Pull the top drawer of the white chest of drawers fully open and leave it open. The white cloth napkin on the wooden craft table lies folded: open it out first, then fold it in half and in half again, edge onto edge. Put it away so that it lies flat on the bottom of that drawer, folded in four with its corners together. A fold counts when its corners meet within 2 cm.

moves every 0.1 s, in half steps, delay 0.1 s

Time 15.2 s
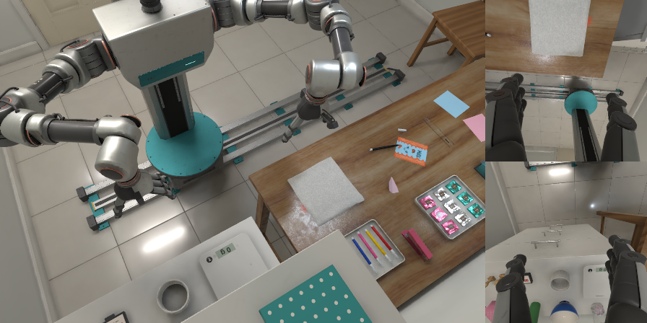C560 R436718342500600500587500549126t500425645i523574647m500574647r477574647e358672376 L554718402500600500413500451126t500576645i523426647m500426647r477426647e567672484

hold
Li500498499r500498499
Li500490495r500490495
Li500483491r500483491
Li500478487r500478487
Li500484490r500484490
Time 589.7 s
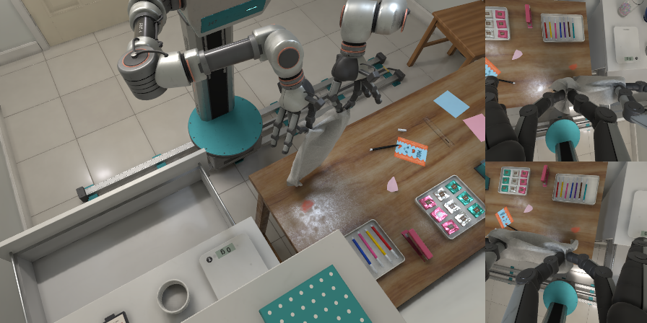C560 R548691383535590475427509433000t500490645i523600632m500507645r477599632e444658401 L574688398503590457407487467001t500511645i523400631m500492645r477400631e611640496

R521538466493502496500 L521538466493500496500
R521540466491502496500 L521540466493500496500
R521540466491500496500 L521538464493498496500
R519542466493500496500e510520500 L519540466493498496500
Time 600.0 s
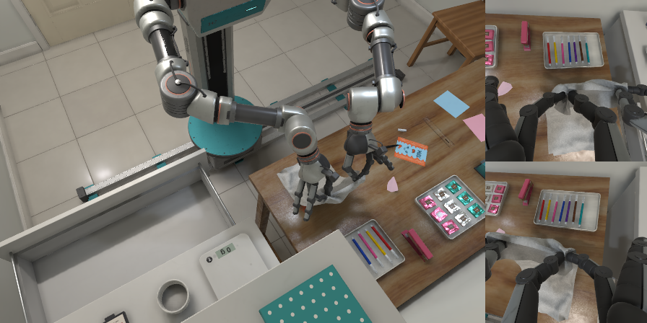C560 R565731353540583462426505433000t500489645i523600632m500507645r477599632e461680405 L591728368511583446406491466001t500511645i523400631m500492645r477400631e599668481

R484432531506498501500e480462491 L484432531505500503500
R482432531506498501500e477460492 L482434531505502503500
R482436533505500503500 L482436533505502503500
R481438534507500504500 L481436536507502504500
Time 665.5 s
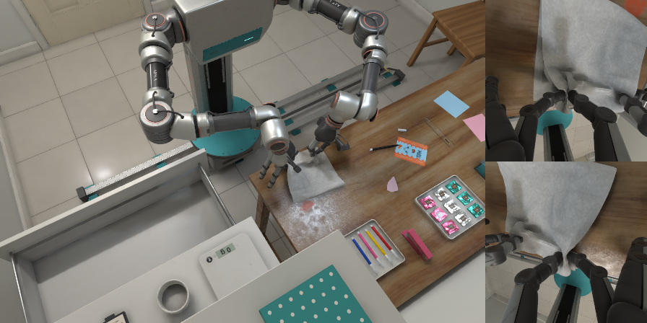C560 R544765397528595512425529441001t500488645i523600632m500506648r477599632e443706400 L572769411477596482416472454001t500511645i523400631m500492645r477400631e617704498

R500504500 L500502502504502491500
R500504500 L500504502504504491500
R500504500 L500502500506504493500
R500504500 L500502500506502493500
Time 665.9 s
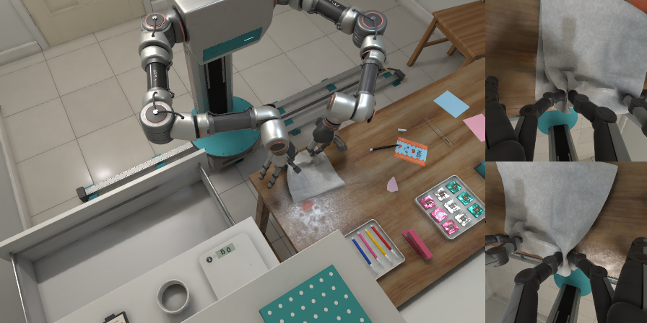C560 R544766397528595512425529441001t500488645i523600632m500506648r477599632e443707400 L572769411483598486413479456001t500511645i523400631m500492645r477400631e615702495

R500504500 L500502500504502491500
R500504500 L500502500504502491500
R500504500 L498504500504504491500
R502504500 L500504500504504491500
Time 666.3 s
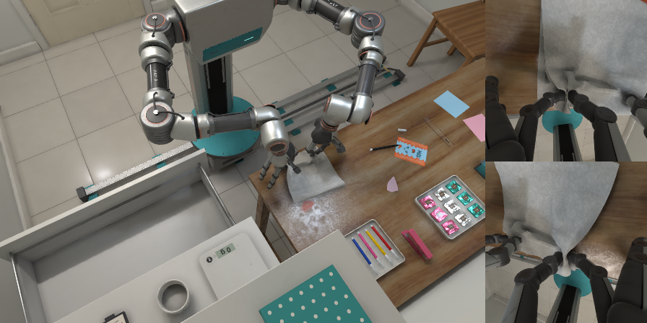C560 R544767397528595512425529441001t500488645i523600632m500506648r477599632e443707400 L572770412489599490411486456001t500511645i523400631m500492645r477400631e613701493

R502504500 L500502500506502491500
R500504500 L500502502506502491500
R500504500 L500504502504504491500
R500504500500500502500 L500502500504502493500
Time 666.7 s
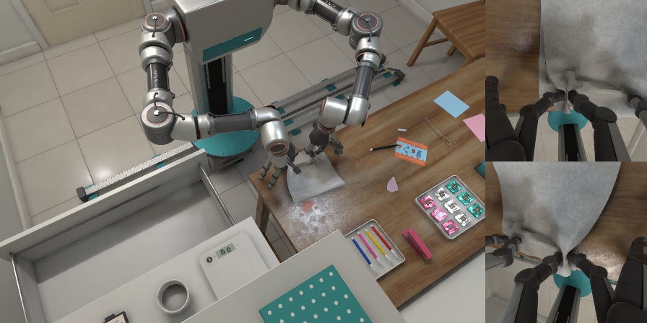C560 R544768397528595512425529441001t500488645i523600632m500506648r477599632e443708400 L572771412495600494409493458001t500511645i523400631m500492645r477400631e610699490

hold
L500500500500500498500
hold
hold
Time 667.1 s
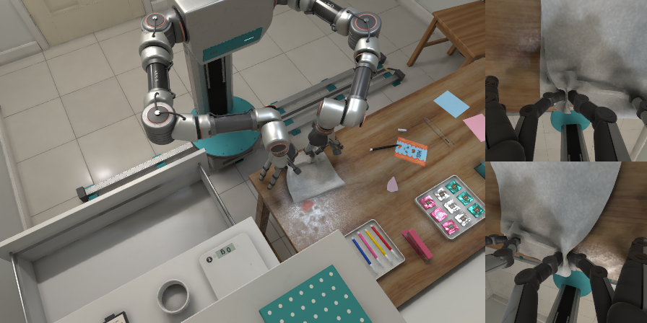C560 R545768397527596512425528441001t500488645i523600632m500506648r477599632e443708400 L572771412498600495409496459001t500511645i523400631m500492645r477400631e608699488

L500506500500500498500
L500510500503500497500
L500510500503500495500
L498510500503500495500
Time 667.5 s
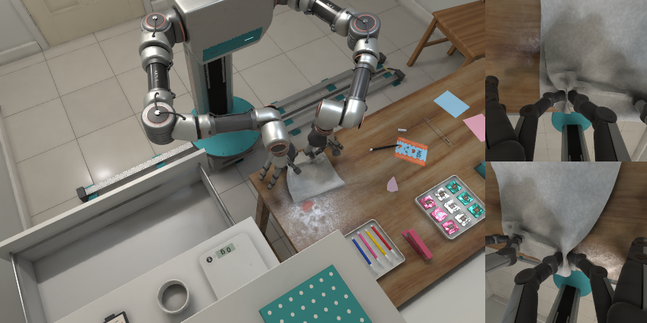C560 R545768397527596512425528441001t500488645i523600632m500506648r477599632e443708400 L572772412500600497409499459001t500511645i523400631m500492645r477400631e608699488

L498508500503500495500
L500508500503500495500
L500506500
L500504500
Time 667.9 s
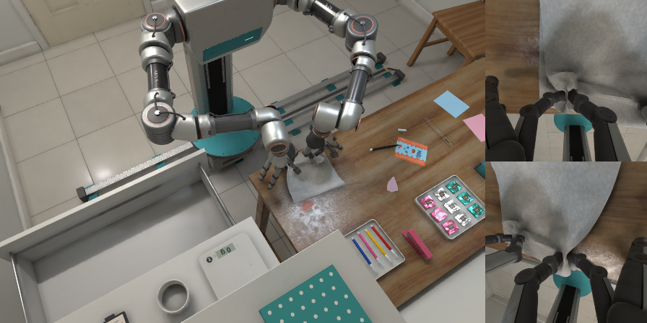C560 R544768397527596512425528441001t500488645i523600632m500506648r477599632e443708400 L572773412504600499409503459001t500511645i523400631m500492645r477400631e605699486

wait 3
Lt500501500m500487502
Lm500486502
Lm500485502
Lm500484501
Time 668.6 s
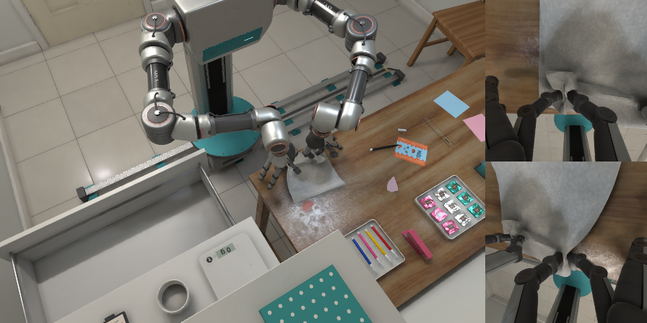C560 R544768397527596512425528441001t500488645i523600632m500506648r477599632e443708400 L572774412504600499409503459008t500511645i523400631m500485646r477400631e605699486

Lm500484501
Lm500484500
Lm500484499
Lm500487499
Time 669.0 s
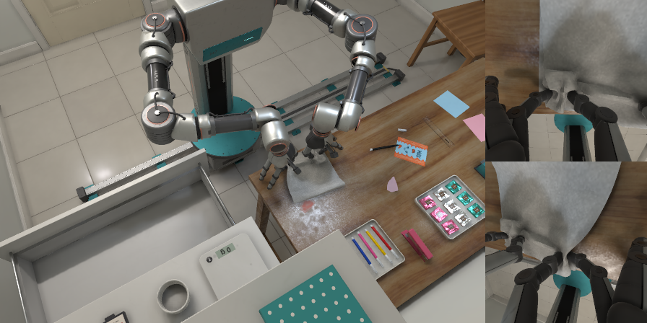C560 R544768397527596512425528441001t500488645i523600632m500506648r477599632e443708400 L572774412504600499409503459025t500511645i523400631m500469647r477400631e605699486

hold
hold
R500500500
hold
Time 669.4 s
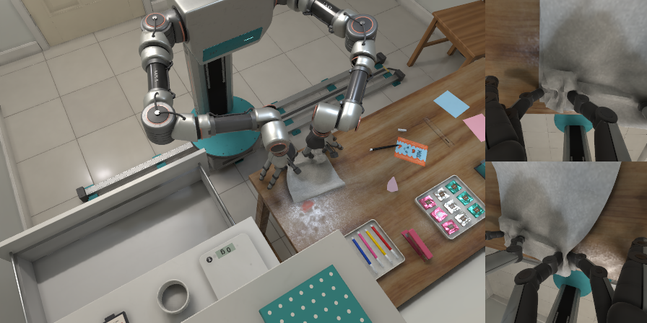C560 R544768398527596512425528441001t500488645i523600632m500506648r477599632e443708400 L572774412504600499409503459037t500511645i523400631m500456646r477400631e605699486

Lm500501500
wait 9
L500504500499500504500
L500506500501500506500
L502508499500500508500
L502508499500500508500
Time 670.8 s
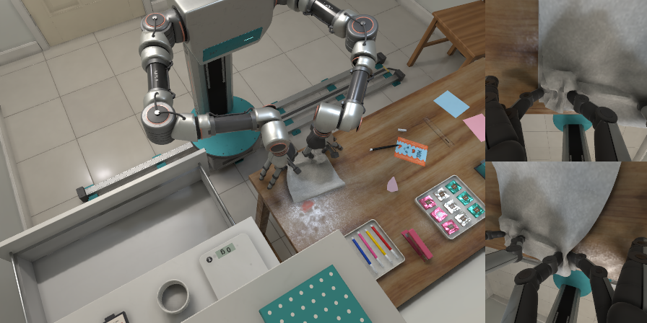C560 R544768398527596512425528441001t500488645i523600632m500506648r477599632e443708400 L572774412501600499409500459036t500510644i523400631m500457646r477400631e606700486

hold
hold
hold
L502508500499500506500
L502508500495500511500
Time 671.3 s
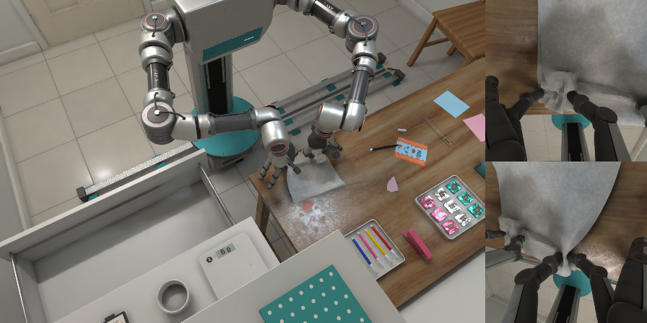C560 R544768398527596512425528441001t500488645i523600632m500506648r477599632e443708400 L572774412498600499409498459036t500510644i523400631m500457646r477400631e607701487

hold
hold
hold
Lm500509501
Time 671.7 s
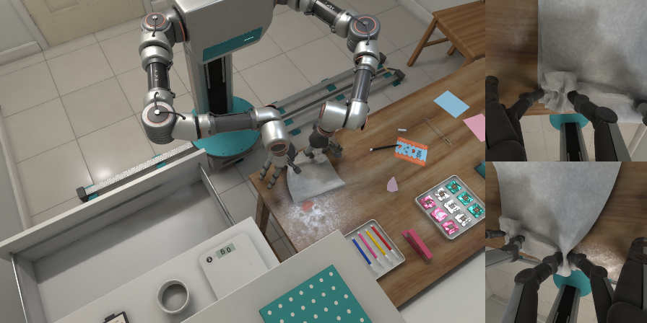C560 R544768398527596512425528441001t500488645i523600632m500506648r477599632e443708400 L572774412495600497409494459037t500511645i523400631m500457645r477400631e608701488

Lm500514501
hold
hold
hold
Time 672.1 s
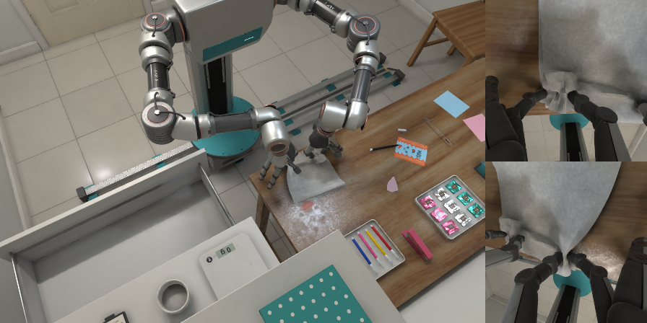C560 R544768398527596512425528441001t500488645i523600632m500506648r477599632e443708400 L572774412495600497409494459029t500511645i523400631m500464646r477400631e608701488

hold
L500510500
hold
hold
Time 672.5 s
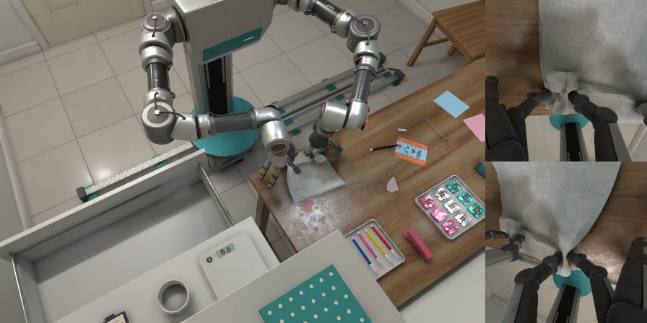C560 R544768398527596512425528441001t500488645i523600632m500506648r477599632e443708400 L572774412495600497409494459025t500511645i523400631m500469645r477400631e609702488

L498510500498500510500
L500512500496500516500
L502512500497500512500
hold
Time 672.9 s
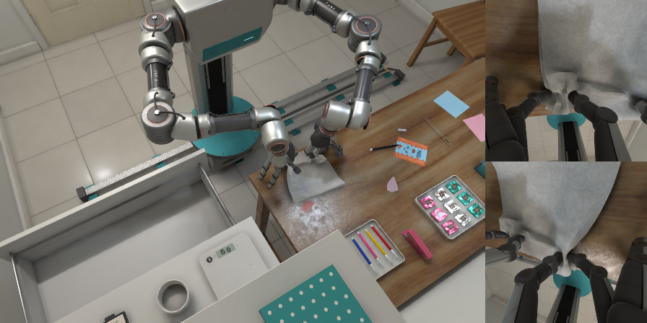C560 R544768398527596511425528441001t500488645i523600632m500506648r477599632e443708400 L573774412489599495410488459023t500511645i523400631m500470645r477400631e610703490

L496512499499502504500
hold
hold
Lt500497499m500509502
Lm500513500
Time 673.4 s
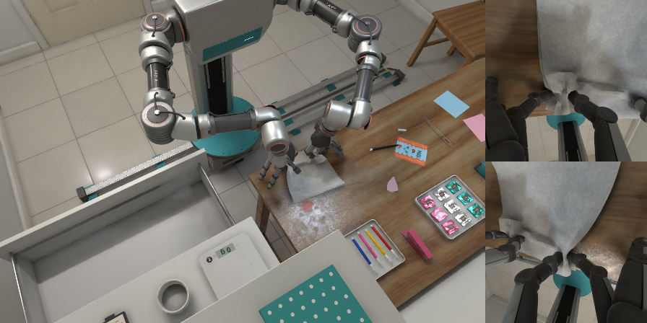C560 R544768398527596512425528441001t500488645i523600632m500506648r477599632e443708400 L572774412489599495409487459023t500511645i523400631m500471645r477400631e611703490

Lm500513500
Lm500513499
L500508500m500513499
Lm500513498
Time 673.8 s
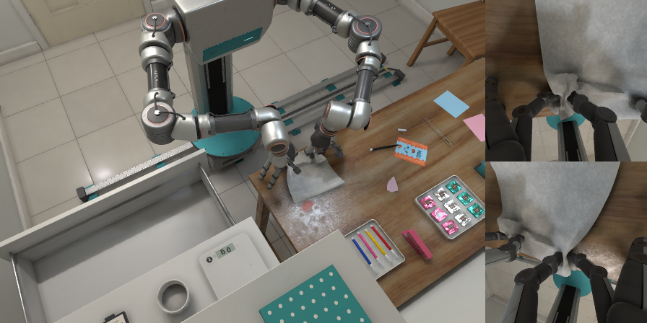C560 R544768398527596512425528441001t500488645i523600632m500506648r477599632e443708400 L572774412488599495409487460006t500509644i523400631m500486644r477400631e611704490

hold
Lt500498500
hold
hold
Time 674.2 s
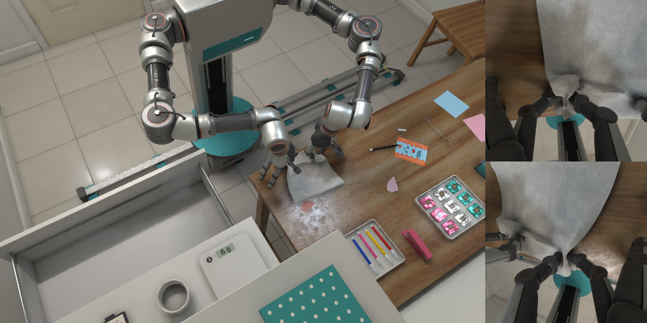C560 R544768398527596512425528441001t500488645i523600632m500506648r477599632e443708400 L572774412487599495410486460002t500511645i523400631m500491645r477400631e611704491

R507492498499500504500 L500490500496500499500
R513484497497500505500 L502474499494500501500e510478511
R514476495494500507500 L505462495493500502500m500508497
R510472492494500507500 L506456493494500501500
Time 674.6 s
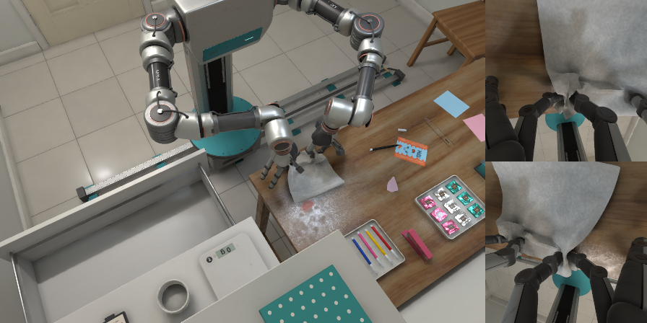C560 R546766397524596510424525440001t500488645i523600632m500506648r477599632e446706400 L573770411487599492410485460003t500512645i523400631m500492645r477400631e612702492

R506472491495500505500 L506458491494500501500
R507474489495500503500 L507460487495500503500
R507476489497502503500 L507466487497500503500
R506480493497502503500 L507472489497500503500
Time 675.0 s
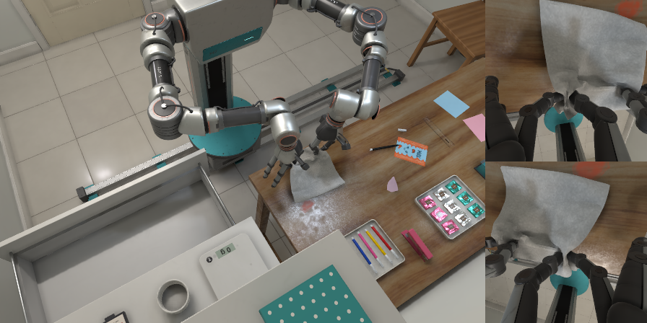C560 R548760395521598506423520440001t500488645i523600632m500506648r477599632e450702400 L574761409486598487410482461002t500512646i523400631m500492645r477400631e613698493

R503488497497500503500 L504482493498500501500
hold
hold
hold
hold
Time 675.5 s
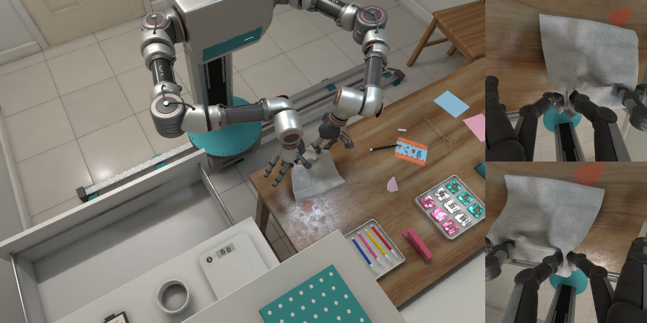C560 R548758394519598505422518440001t500488645i523600632m500506648r477599632e452700401 L575758408485598486410481461002t500512646i523400631m500492645r477400631e613696493

R502482492 L502484492498500500500
R506466485499500498500e501474502 L506466483497500497500
R509458482497500497500e505470503 L507458481497500497500
R507456481494500499500e505478503 L507456481496500499500
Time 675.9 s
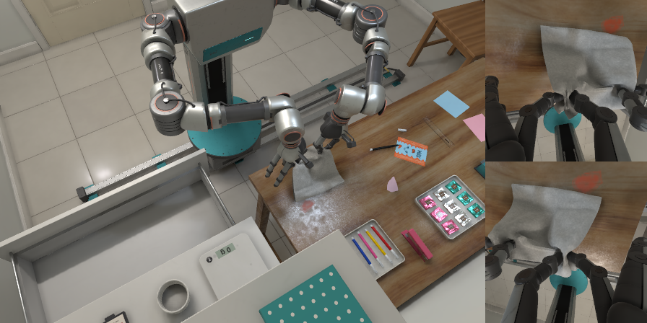C560 R549753392520598504423519439001t500488645i523600632m500506648r477599632e452697401 L576754406486598485410481461002t500512646i523400631m500492645r477400631e613695493

R504454483 L506454483496500499500
R503456486497500497500 L503456486497500497500
R498454491495500497500 L496454491497500497500
R493452496 L493452496495500497500
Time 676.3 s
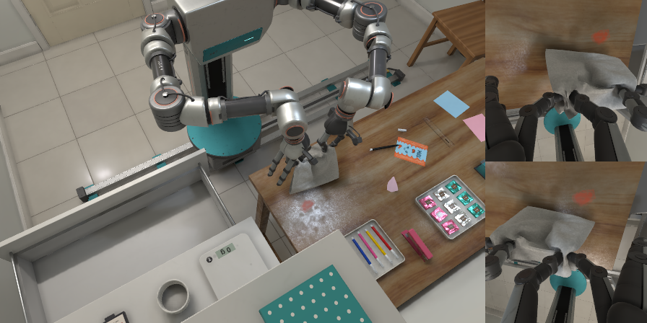C560 R550743388522598501423518439001t500488645i523600632m500506648r477599632e453693402 L577744402488598482409481462002t500512646i523400631m500492645r477400631e611690491

R489454501496500499500 L489454501495500497500
R486456507495500497500 L486456507
R478460513495500497500 L480462514497500497500
R473468518497500497500 L473466518495500497500
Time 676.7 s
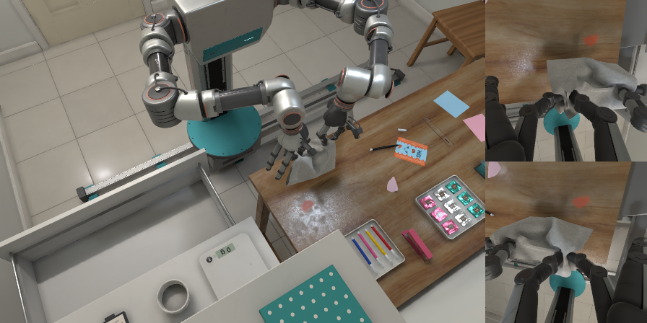C560 R547733389524597497423517438001t500488645i523600632m500506648r477599632e450688402 L574734403489597479409482462002t500512646i523400631m500492645r477400631e610685492

R470476523496500499500e463480499 L470476523494500499500e506472516
R469486527494500499500 L469486527494500499500e507476514
R473492526 L471492526497500497500
R477496519499500498500 L477496519499500498500
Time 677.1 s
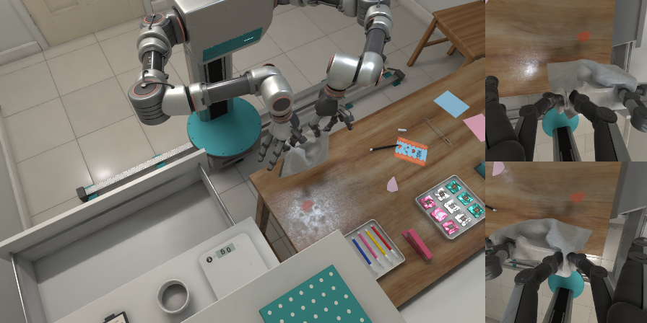C560 R541728394526596493423516438001t500488645i523600632m500506648r477599632e442684401 L567729408492596475409482463002t500512646i523400631m500492645r477400631e611679495

R487500509 L487500509
R495502503500500500500 L497500503500500500500
hold
R502500500
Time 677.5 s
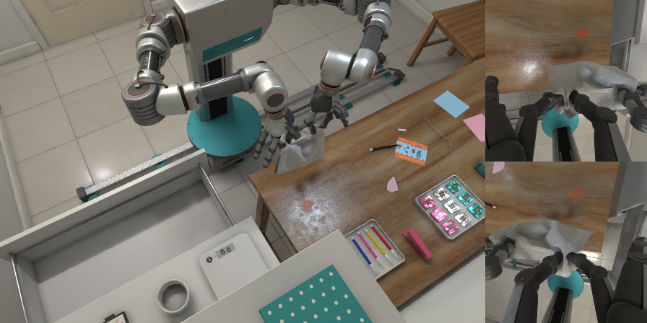C560 R538728396526596493424516438001t500488645i523600632m500506648r477599632e438684401 L565729410493596474409483463002t500512646i523400631m500492645r477400631e612678496

hold
hold
hold
hold
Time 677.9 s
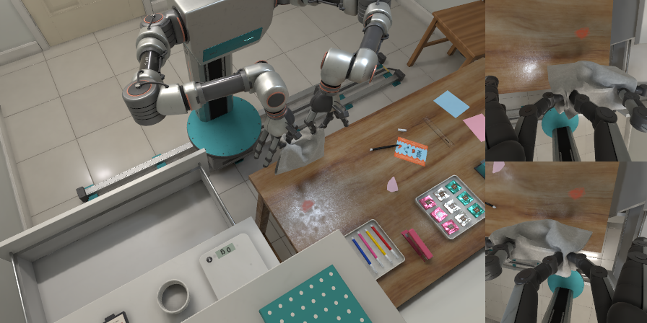C560 R538728396526596493424516438001t500488645i523600632m500506648r477599632e438684401 L565729410493596474409483463002t500512646i523400631m500492645r477400631e612678496

hold
hold
hold
B500498500
B500492500
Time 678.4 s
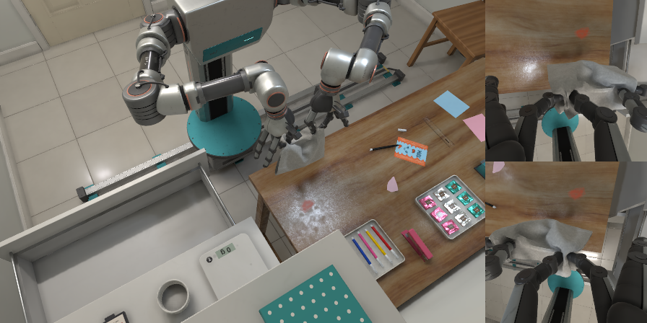C560 R538728396526596493424516438001t500488645i523600632m500506648r477599632e438684401 L565729410493596474409483463002t500512646i523400631m500492645r477400631e612678496

B500484500
B499476500
B499469500
B500461500
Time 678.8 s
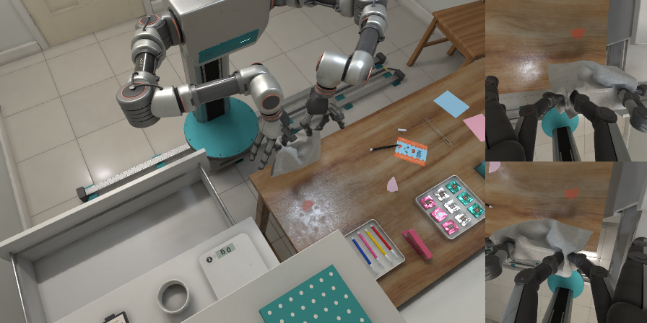C560 R533728393526596493424516438001t500488645i523600632m500506648r477599632e433684398 L560729407492596474409483463002t500512646i523400631m500492645r477400631e606678494

B500455500
B499449501
B499444501
B500439500
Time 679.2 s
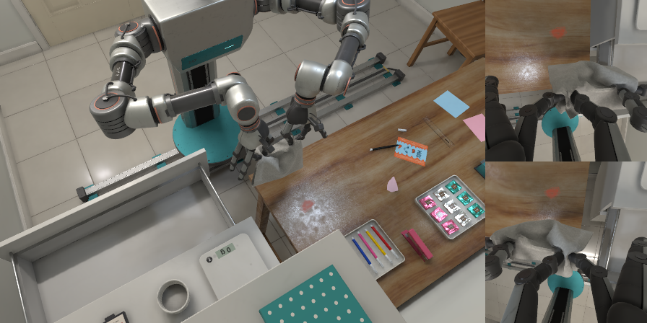C560 R517728384526596493424516438001t500488645i523600632m500506648r477599632e416684389 L543729398492596474409483463002t500512646i523400631m500492645r477400631e589678484

B499435500
L499502498 B499432501
B499431501
B499430500
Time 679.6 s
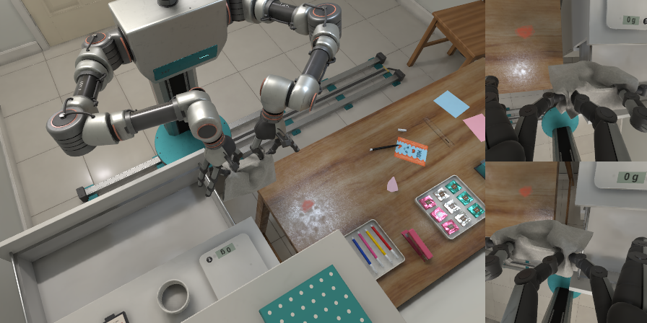C560 R492728370526596493424516437001t500488645i523600632m500506648r477599632e392684375 L519729384493596474409483463002t500512646i523400631m500492645r477400631e565678470

B499430500
B499431500
B499433501
B499435501
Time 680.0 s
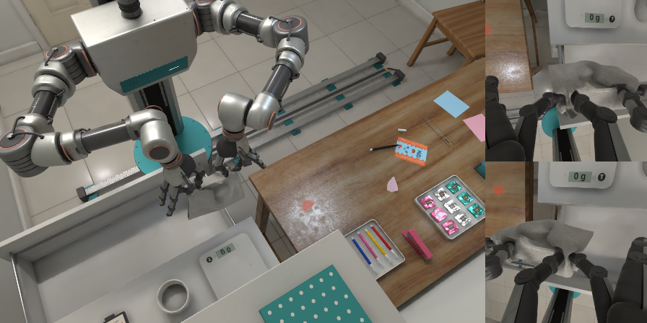C560 R465728355526596493424516437001t500488645i523600632m500506648r477599632e365684360 L492729369493596474409483463002t500512646i523400631m500492645r477400631e538678456

B499439500
B499444500
B499449500
B499454501
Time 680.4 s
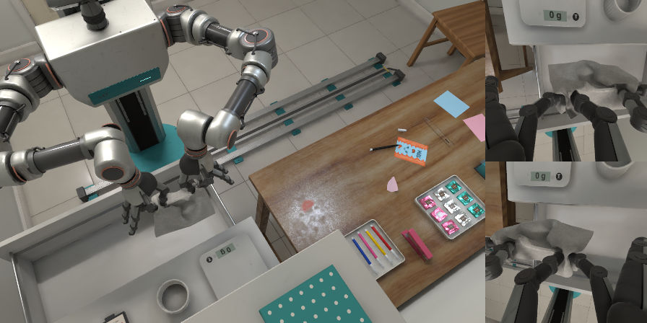C560 R441728342526596493424516437001t500488645i523600632m500506648r477599632e341684346 L468729356493596474409483462002t500512646i523400631m500492645r477400631e514678443

B500461501
B500469500
B499476500
B499484500
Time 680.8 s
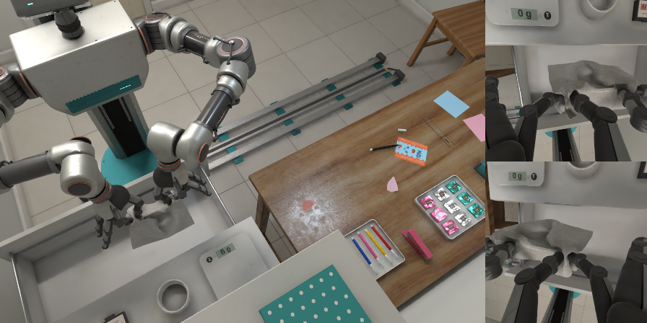C560 R426728333526596493424516437001t500488645i523600632m500506648r477599632e326684338 L453729347493596474409483462002t500512646i523400631m500492645r477400631e499678434

B500492500
hold
hold
hold
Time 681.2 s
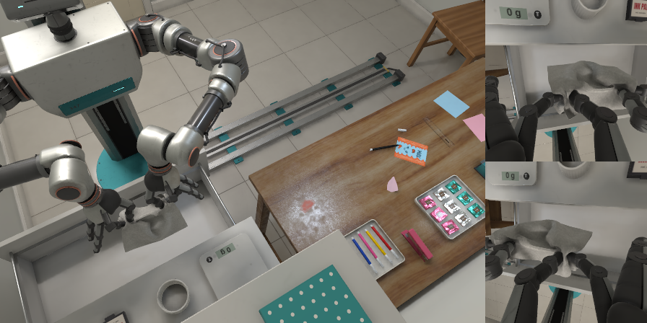C560 R422728331526596493424516437001t500488645i523600632m500506648r477599632e322684336 L449729345493596474409483462002t500512646i523400631m500492645r477400631e495678432

hold
hold
hold
hold
